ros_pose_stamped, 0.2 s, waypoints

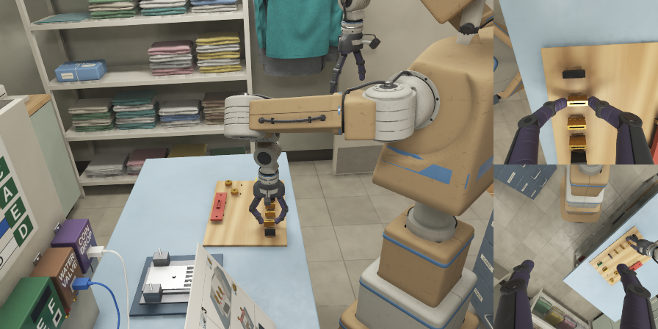R 343 -50 393, 0 0 -100, 0 100 0, 126, tips 0 -74 146, 0 74 147. L 369 267 34, 0 0 -100, 71 70 0, 30, tips 0 27 146, 0 -20 146. Base. Camera -311 919 780, 66 -56 -50, -67 -74 -5
right_pose: {position: {x: 0.3432, y: -0.0501, z: 0.3932}, orientation: {x: 0.000, y: -1.000, z: 0.001, w: 0.001}}
right_gripper: {position: 0.1261}
right_thumb: {thumb_x: 0.0000, thumb_y: -0.0744, thumb_z: 0.1461}
right_index: {index_x: 0.0000, index_y: 0.0736, index_z: 0.1467}
left_pose: {position: {x: 0.3690, y: 0.2673, z: 0.0338}, orientation: {x: 0.386, y: 0.923, z: -0.001, w: 0.001}}
left_gripper: {position: 0.0301}
left_thumb: {thumb_x: 0.0000, thumb_y: 0.0265, thumb_z: 0.1456}
left_index: {index_x: 0.0000, index_y: -0.0202, index_z: 0.1459}
base: {forward: 0.0000, left: 0.0000, turn_left: 0.000}

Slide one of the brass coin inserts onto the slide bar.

right_pose: {position: {x: 0.3432, y: -0.0501, z: 0.3931}, orientation: {x: 0.000, y: -1.000, z: 0.001, w: 0.001}}
left_pose: {position: {x: 0.3690, y: 0.2673, z: 0.0438}, orientation: {x: 0.383, y: 0.924, z: -0.003, w: -0.002}}
left_gripper: {position: 0.0121}
left_thumb: {thumb_x: 0.0000, thumb_y: 0.0126, thumb_z: 0.1415}
left_index: {index_x: 0.0000, index_y: -0.0016, index_z: 0.1397}
